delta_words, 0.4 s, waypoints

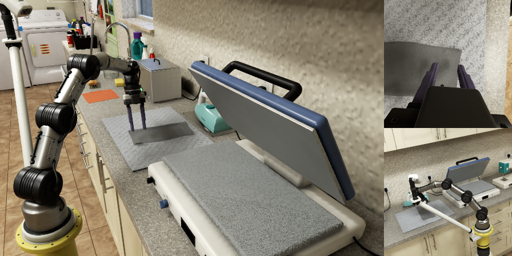R -220 536 1117, 11 95 -29, -93 0 -37, 38. Camera 1509, 0 43 90, 100 0 0

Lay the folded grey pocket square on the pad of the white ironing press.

R left 9 up 5 away 13 tipnear 6 tipright 3
